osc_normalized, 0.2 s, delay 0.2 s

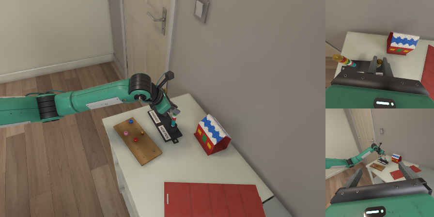R 447 -105 382, 45 88 -17, 89 -45 4, 110. L 775 417 138, 69 10 -72, 14 -99 0, 17. Base. Camera 557 -127 737, 20 67 -72, 97 -22 7

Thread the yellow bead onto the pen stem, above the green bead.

[0.000, 0.000, 0.000, 0.000, 0.000, 0.000, -1.00, -0.002, 0.002, -0.003, 0.000, 0.000, 0.000, 0.46, 0.000, 0.000, 0.000]
